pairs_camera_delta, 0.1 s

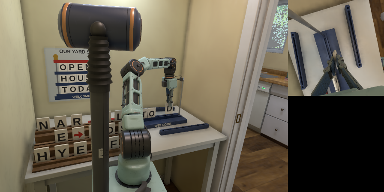R 175 53 1265, 5 94 33, 39 29 -87, 7. Base. Camera 572, 6 -95 -30

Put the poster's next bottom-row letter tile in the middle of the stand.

position x=-43 y=+7 z=+16 rotation rx=+0.0 ry=-0.1 rz=+0.3 grip=-7
